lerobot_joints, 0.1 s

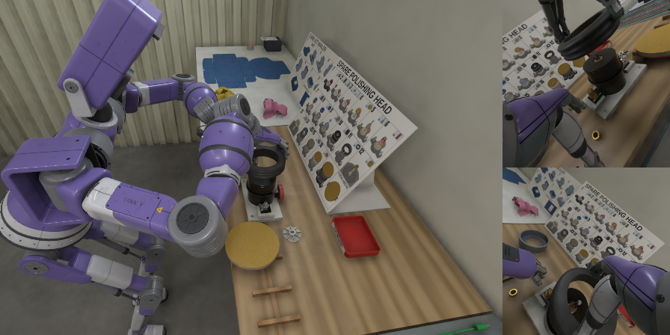R joints 121 37 -71 112 67 -86 53, 532 -52 172, 0 0 -100, 94 33 0, 96, tips 15 -23 117, 22 115 119, 4 115 120, -12 112 118. L joints 103 47 -74 129 51 -80 59, 475 79 51, -1 1 -100, -94 35 1, 96, tips 15 11 123, 21 -105 125, 4 -105 126, -13 -95 123. Torso joints 365. Base. Camera 369 -699 703, 15 75 -65, 98 -17 3
{"right_j1.pos": 120.6, "right_j2.pos": 36.9, "right_j3.pos": -70.5, "right_j4.pos": 111.8, "right_j5.pos": 66.7, "right_j6.pos": -85.9, "right_j7.pos": 52.6, "right_grip.pos": 100, "right_thumb_x.pos": 15.0, "right_thumb_y.pos": -23.4, "right_thumb_z.pos": 117.1, "right_index_x.pos": 21.9, "right_index_y.pos": 115.2, "right_index_z.pos": 119.0, "right_middle_x.pos": 4.3, "right_middle_y.pos": 114.7, "right_middle_z.pos": 120.4, "right_ring_x.pos": -12.0, "right_ring_y.pos": 112.4, "right_ring_z.pos": 118.4, "left_j1.pos": 103.3, "left_j2.pos": 47.2, "left_j3.pos": -74.3, "left_j4.pos": 128.6, "left_j5.pos": 50.9, "left_j6.pos": -80.0, "left_j7.pos": 58.8, "left_grip.pos": 100, "left_thumb_x.pos": 14.7, "left_thumb_y.pos": 10.7, "left_thumb_z.pos": 123.4, "left_index_x.pos": 21.4, "left_index_y.pos": -104.7, "left_index_z.pos": 124.6, "left_middle_x.pos": 4.2, "left_middle_y.pos": -105.0, "left_middle_z.pos": 125.9, "left_ring_x.pos": -12.9, "left_ring_y.pos": -95.2, "left_ring_z.pos": 123.4, "t1.pos": 364.8, "forward.pos": 0.0, "left.pos": 0.0, "turn_left.pos": 0.0}

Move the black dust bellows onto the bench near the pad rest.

{"right_j1.pos": 120.6, "right_j2.pos": 36.9, "right_j3.pos": -70.5, "right_j4.pos": 111.8, "right_j5.pos": 66.8, "right_j6.pos": -85.9, "right_j7.pos": 52.6, "right_grip.pos": 100, "right_thumb_x.pos": 11.5, "right_thumb_y.pos": 11.7, "right_thumb_z.pos": 125.2, "right_index_x.pos": 19.3, "right_index_y.pos": 87.5, "right_index_z.pos": 126.0, "right_middle_x.pos": 5.9, "right_middle_y.pos": 100.7, "right_middle_z.pos": 122.6, "right_ring_x.pos": -10.4, "right_ring_y.pos": 104.5, "right_ring_z.pos": 120.5, "left_j1.pos": 103.3, "left_j2.pos": 47.2, "left_j3.pos": -74.3, "left_j4.pos": 128.7, "left_j5.pos": 50.9, "left_j6.pos": -80.0, "left_j7.pos": 58.8, "left_grip.pos": 100, "left_thumb_x.pos": 14.7, "left_thumb_y.pos": 11.8, "left_thumb_z.pos": 123.3, "left_index_x.pos": 21.4, "left_index_y.pos": -105.4, "left_index_z.pos": 124.4, "left_middle_x.pos": 4.0, "left_middle_y.pos": -106.1, "left_middle_z.pos": 125.6, "left_ring_x.pos": -12.3, "left_ring_y.pos": -105.1, "left_ring_z.pos": 121.7, "t1.pos": 364.9, "forward.pos": 0.0, "left.pos": 0.0, "turn_left.pos": 0.0}
